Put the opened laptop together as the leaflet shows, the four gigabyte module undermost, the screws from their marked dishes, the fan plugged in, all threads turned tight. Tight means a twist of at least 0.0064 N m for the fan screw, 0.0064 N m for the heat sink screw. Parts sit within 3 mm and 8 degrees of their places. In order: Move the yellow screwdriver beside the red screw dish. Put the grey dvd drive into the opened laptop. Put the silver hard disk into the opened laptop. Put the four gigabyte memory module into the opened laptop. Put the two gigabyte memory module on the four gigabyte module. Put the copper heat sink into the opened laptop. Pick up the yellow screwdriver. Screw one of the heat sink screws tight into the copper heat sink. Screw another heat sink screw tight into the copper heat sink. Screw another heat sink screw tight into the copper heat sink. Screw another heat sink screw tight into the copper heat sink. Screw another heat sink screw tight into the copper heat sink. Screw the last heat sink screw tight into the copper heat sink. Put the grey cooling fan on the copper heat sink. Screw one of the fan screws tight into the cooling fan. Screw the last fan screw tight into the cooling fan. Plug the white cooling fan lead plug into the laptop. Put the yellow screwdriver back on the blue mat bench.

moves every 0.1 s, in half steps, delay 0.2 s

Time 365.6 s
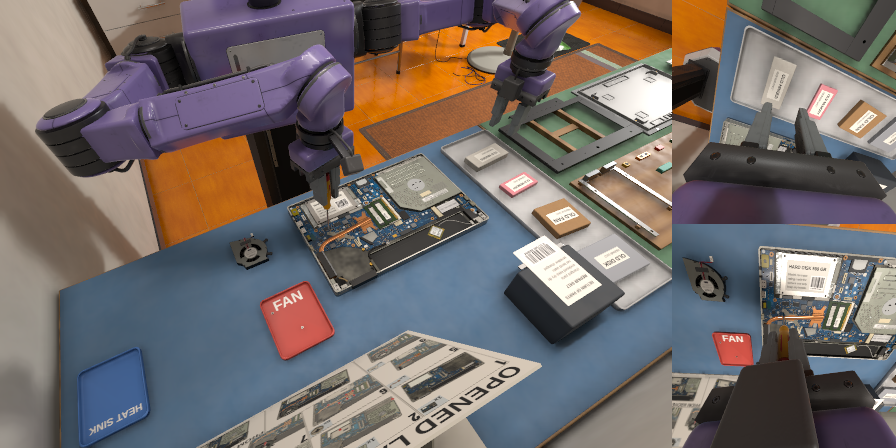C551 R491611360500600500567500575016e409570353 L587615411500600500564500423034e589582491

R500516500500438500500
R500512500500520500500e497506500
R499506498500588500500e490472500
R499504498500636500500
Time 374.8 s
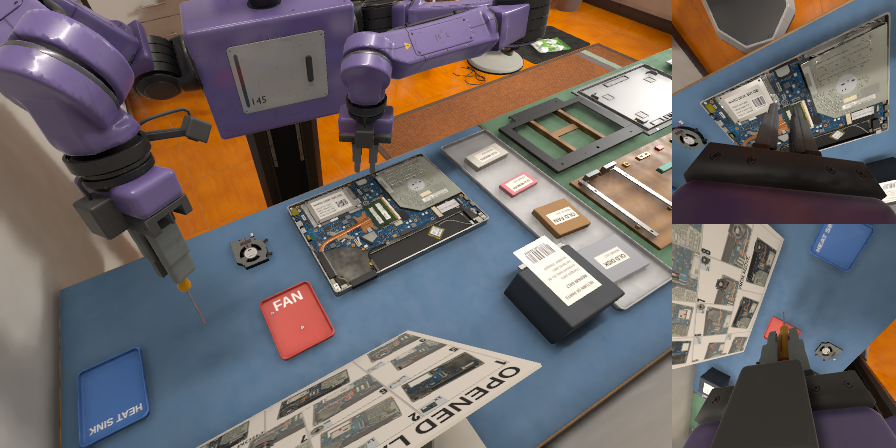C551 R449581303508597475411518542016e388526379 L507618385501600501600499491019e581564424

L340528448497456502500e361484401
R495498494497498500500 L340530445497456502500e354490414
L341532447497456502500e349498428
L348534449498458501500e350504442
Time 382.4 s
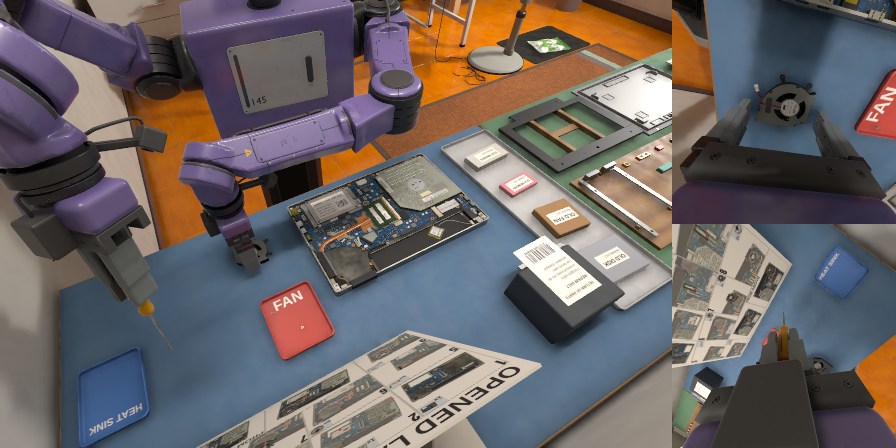C551 R443578296509595472407519532016e386529377 L449639351500600500547500412088e523583390

hold
L500500500500500500500
hold
hold
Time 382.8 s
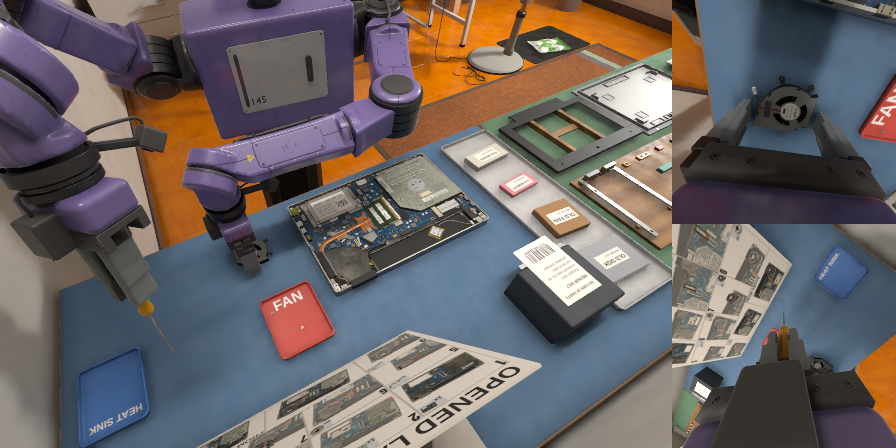C551 R443578296509595472407519532016e386529377 L449641351500600500546500411088e523585390

L500500500500500500496
hold
L501500502500500500496
hold
L501500502500500500496
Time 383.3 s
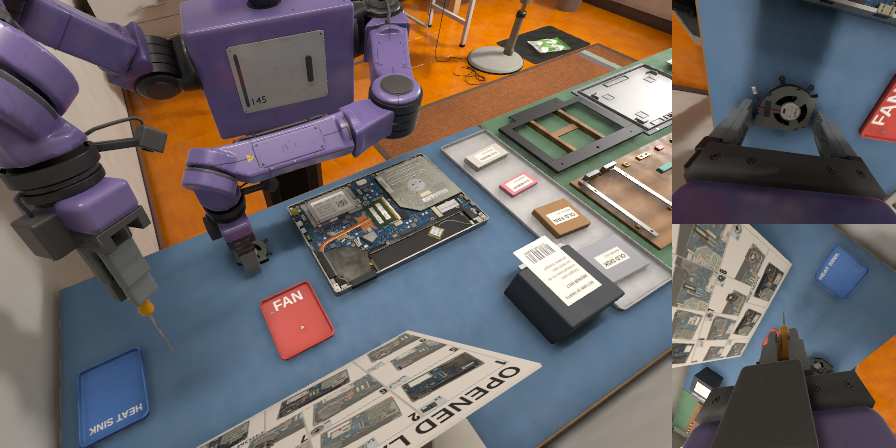C551 R443578296509595472407519532016e386529377 L449641351500600500546500411084e523585390

hold
L500500500500500500496
hold
L500500500500500500496
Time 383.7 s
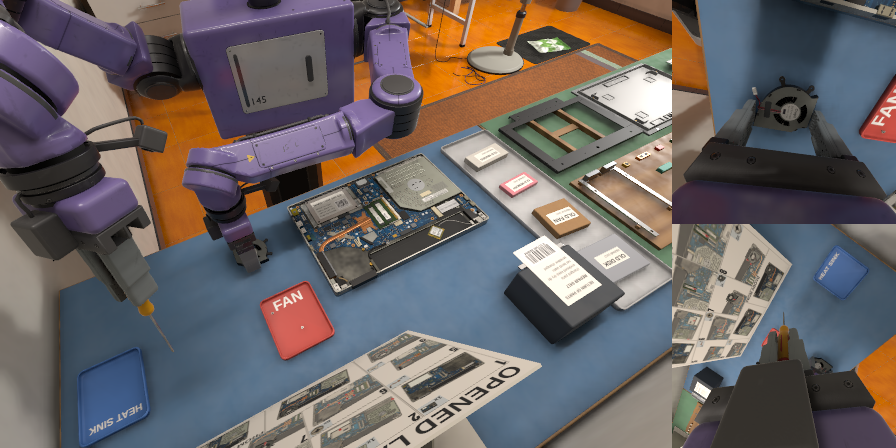C551 R443578296509595472407519532016e386529377 L449641351500600500546500411076e523585390

hold
L500496500500500500496
L500480500
L503460500
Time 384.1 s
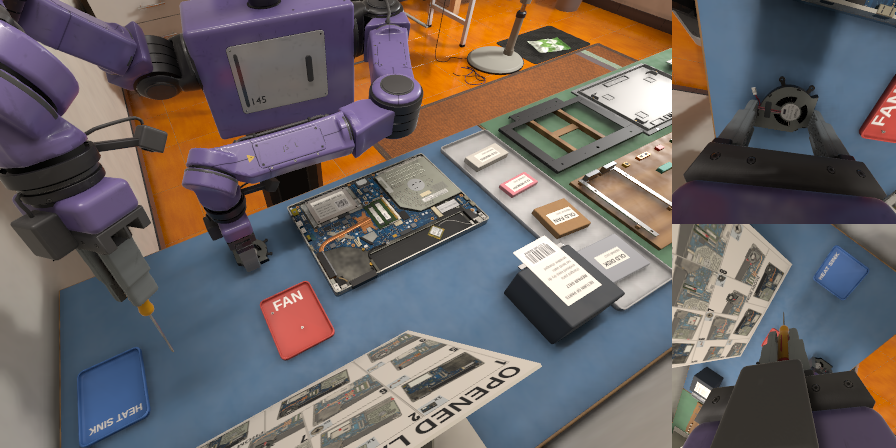C551 R443578296509595472407519532016e386529377 L449641351500600500546500411071e523585390

L519444498
L542442498499500498500e537470502
L573452493e566480506
L599466490499500498500e584490510
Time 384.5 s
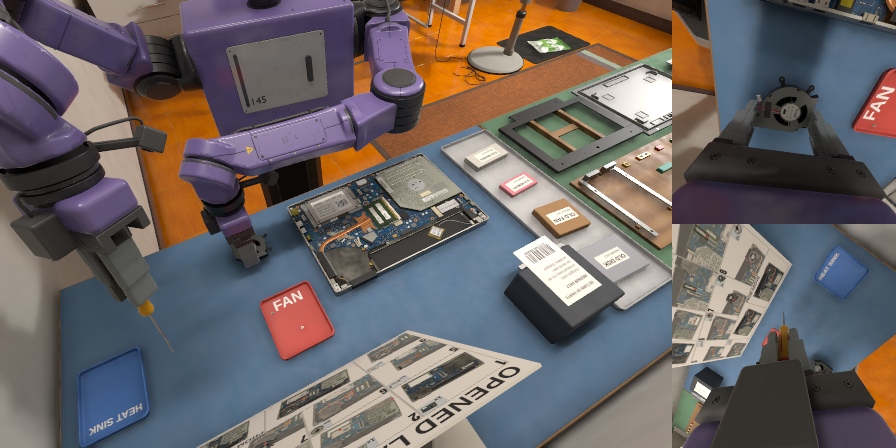C551 R443578296509595472407519532016e386529377 L450635351500600500546500411071e524583390

L617478490499500498500e600496518
L624486489499500498500
L627492489498500497500
L627496489e597502533
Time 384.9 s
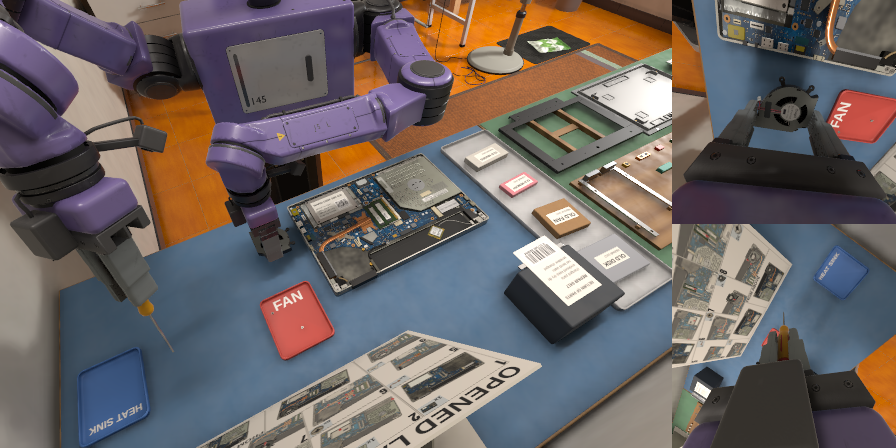C551 R443578296509595472407519532016e386528377 L464630349500600499546499411071e535580392

L628498488498500497500e594508538
L628500488498502497500e590512543
L624502489e583510544
L617504490496500498500e576510545
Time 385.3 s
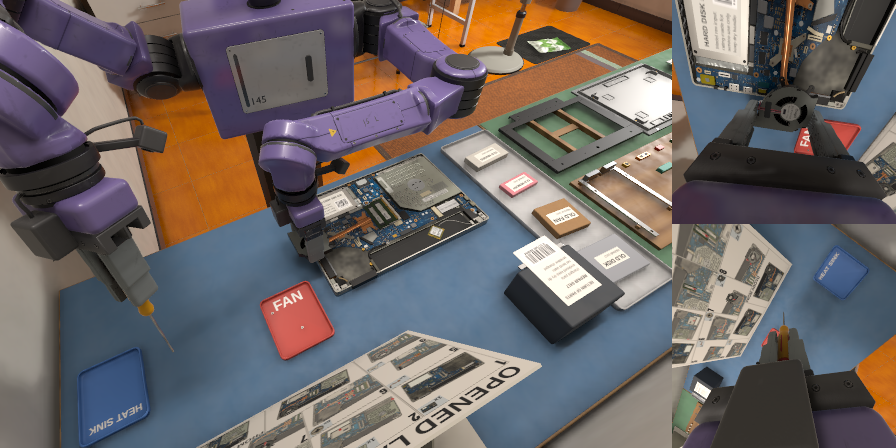C551 R443578296509595472407519532016e386529377 L484629347501600497546497411071e550580396

Re503498500 L598508492e558512538
L575510495499500498500e545510531
L546508497e524506517
Le513504510
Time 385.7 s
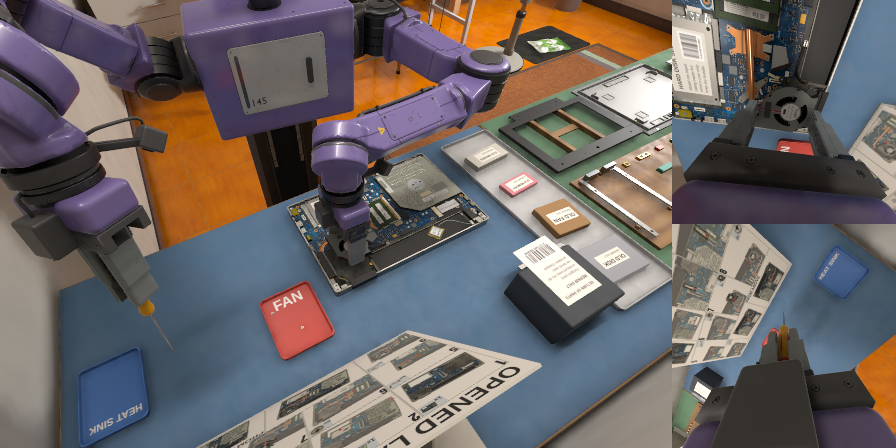C551 R443578296509595472407519532016e386529377 L501630346502600495546495411071e562582403

hold
hold
hold
hold
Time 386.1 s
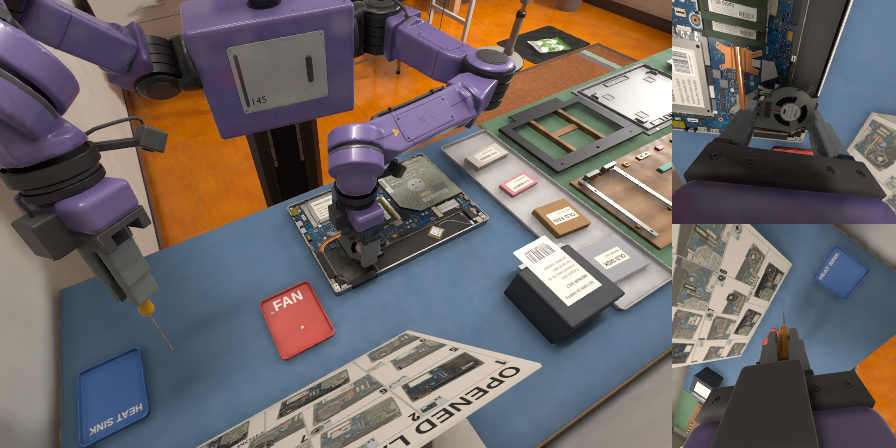C551 R443578296509595472407519532016e386528377 L505631345502600496545495411071e565583405

hold
hold
hold
hold
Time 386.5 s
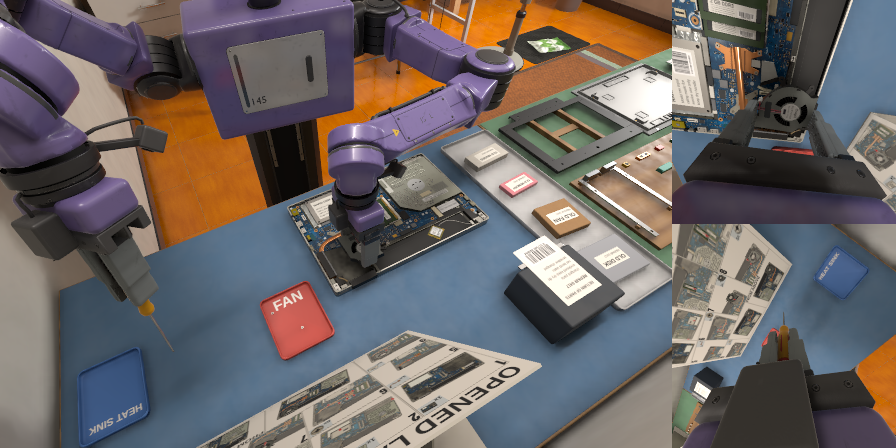C551 R443578296509595472407519532016e386528377 L505631345502600495545495411071e565583405

hold
hold
hold
hold
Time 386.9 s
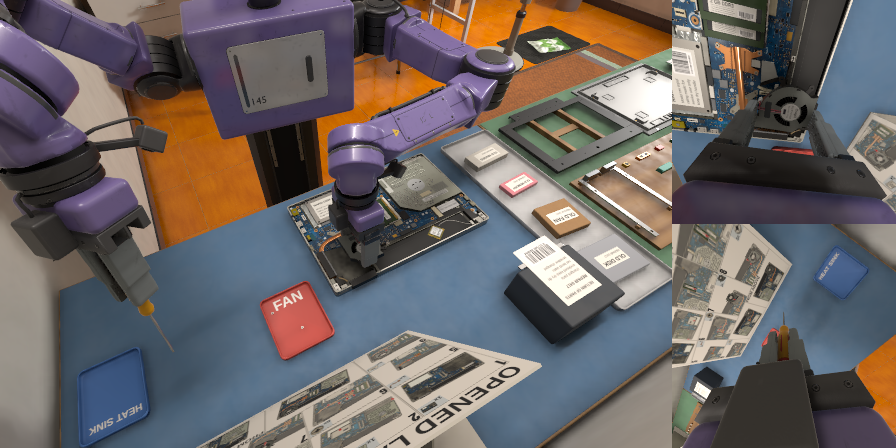C551 R443578296509595472407519532016e386528377 L505631345502600495545495411071e565583405

hold
hold
hold
hold
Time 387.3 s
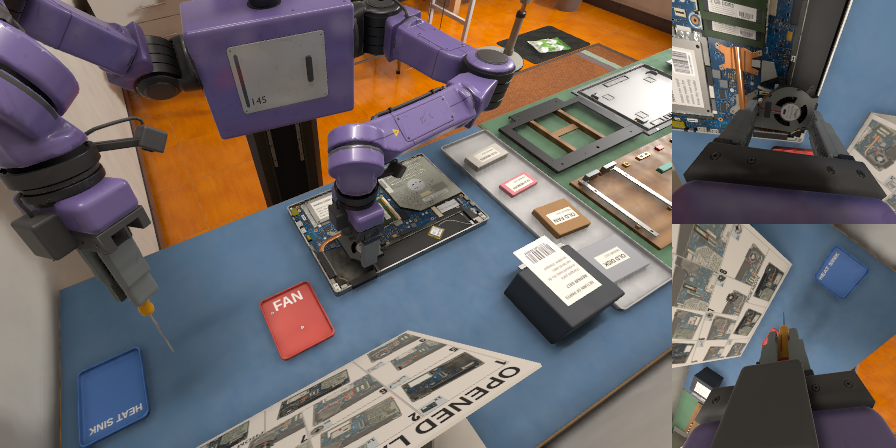C551 R443578296509595472407519532016e386528377 L505631345502600495545495411071e565583405

hold
L500506500
L498514501500502500500
L498520501
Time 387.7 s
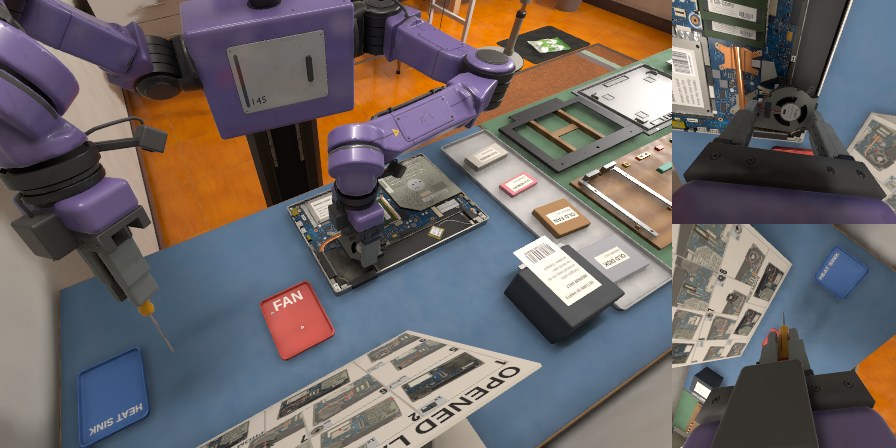C551 R443578296509595472407519532016e386528377 L505631345502600495545495411071e565583405

L498522501
L498518501
L497514500
L496510498
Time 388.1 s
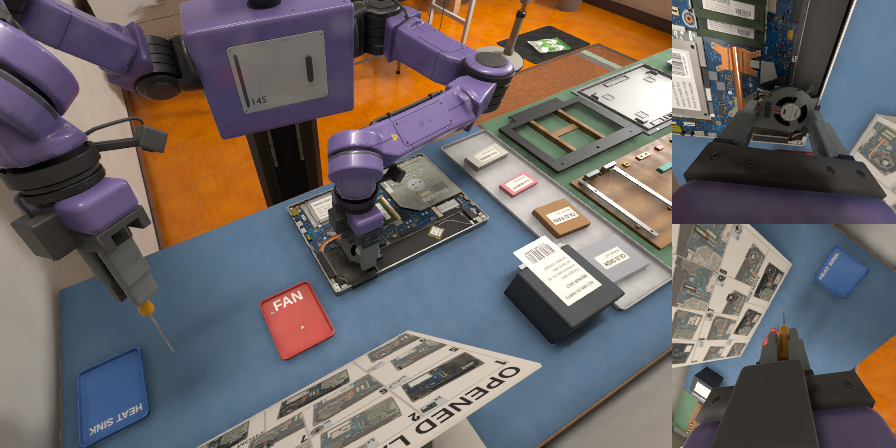C551 R443578296509595472407519532016e386528377 L505634345502600496545495411071e565584405

L493508498
L492506496
L489506496
L481504492e484508490
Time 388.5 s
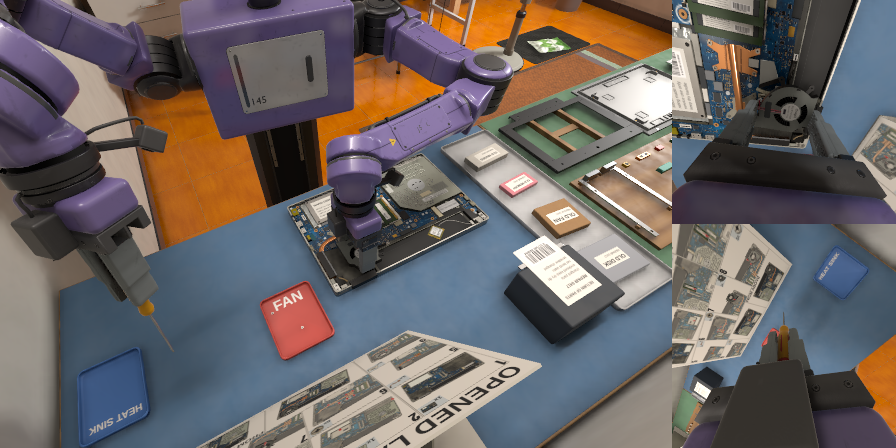C551 R443578296509595472407519532016e386528377 L505635345502600496545495411071e565585405

L475504491e479508486
L474504490
L480506490
L487504493
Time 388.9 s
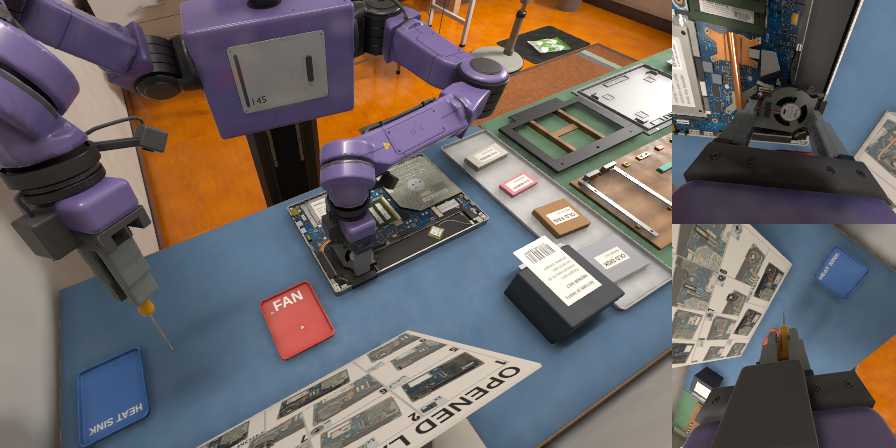C551 R443578296509595472407519532016e386528377 L502636344502600496545495411071e563586403

L493504495
hold
hold
hold
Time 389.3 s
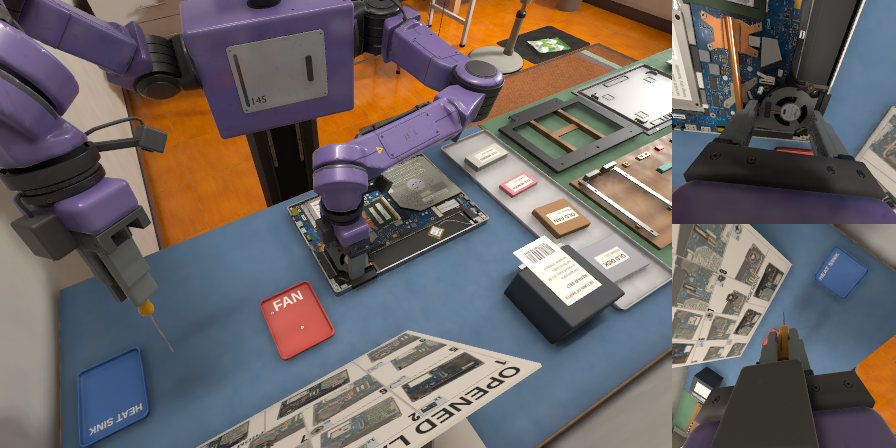C551 R443578296509595472407519532016e386528377 L500637343502600496545495411071e560586402

hold
hold
hold
hold
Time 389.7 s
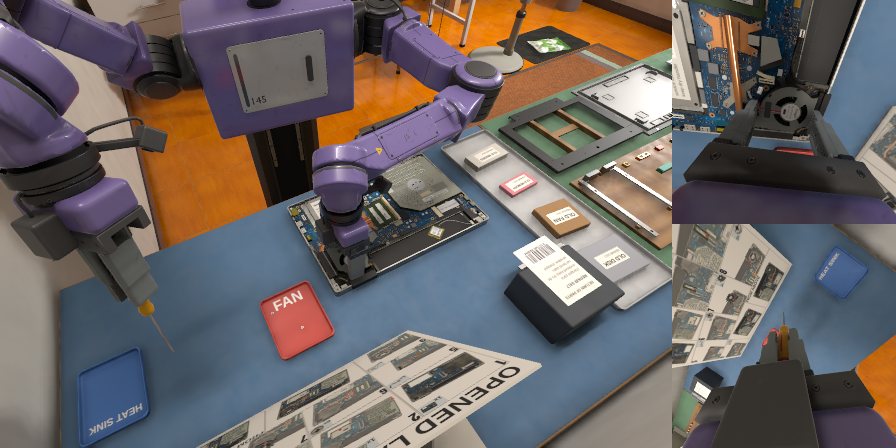C551 R443578296509595472407519532016e386528377 L500637343502600495545495411071e560587402

hold
hold
hold
hold
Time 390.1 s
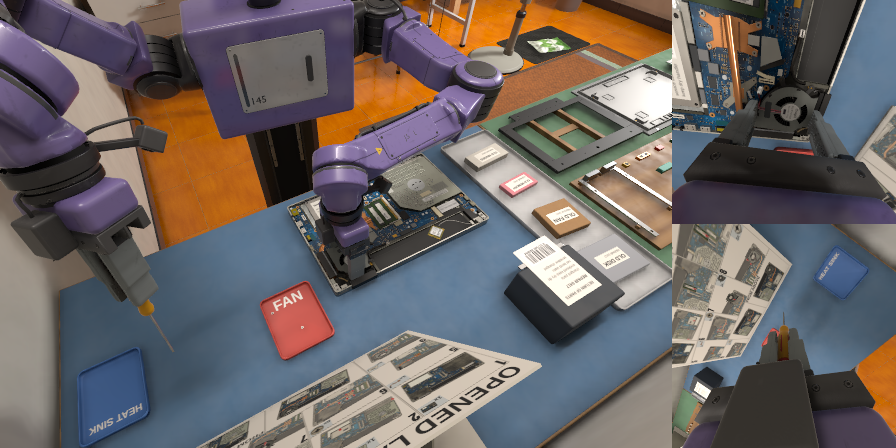C551 R443578296509595472407519532016e386528377 L500637343502600496545495411071e560586402

hold
hold
hold
hold
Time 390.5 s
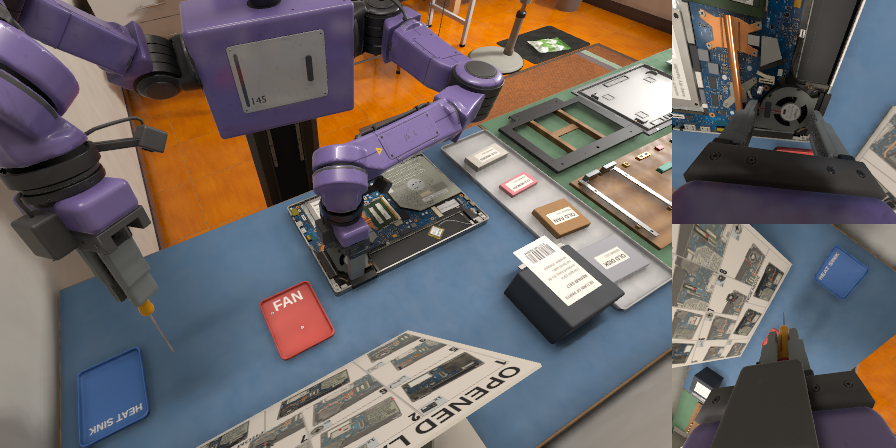C551 R443578296509595472407519532016e386528377 L500637343502600495545495411071e560586402

L501486502
L505474503
L513464507
L521466511
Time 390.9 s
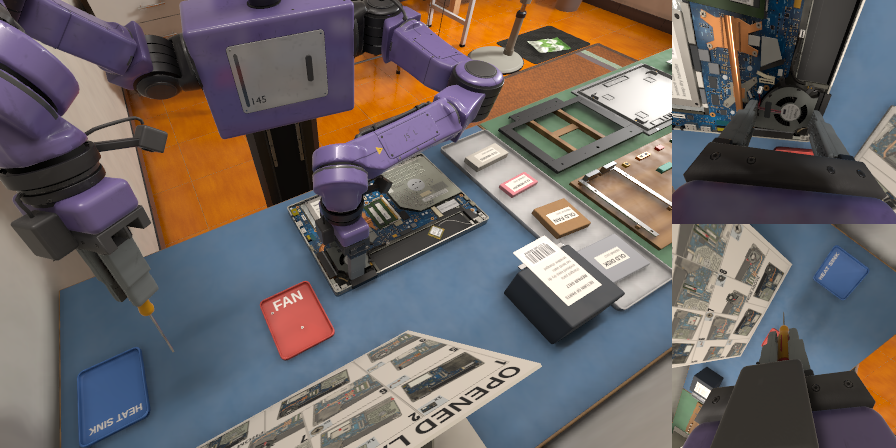C551 R443578296509595472407519532016e386528377 L500636343502600496545495411071e560586402

L528474516e526488517
L531484516e529496521
L522494515e518504514
hold
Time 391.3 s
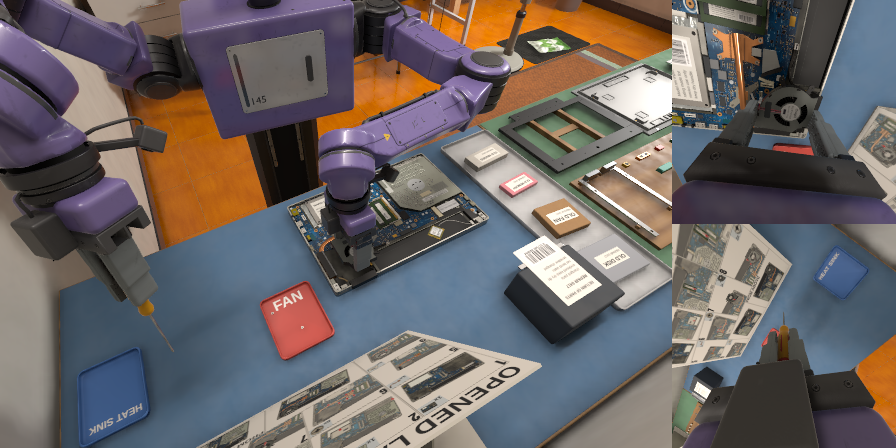C551 R443578296509595472407519532016e386528377 L503632344502600495545495411071e563583403

hold
L501500502
hold
hold
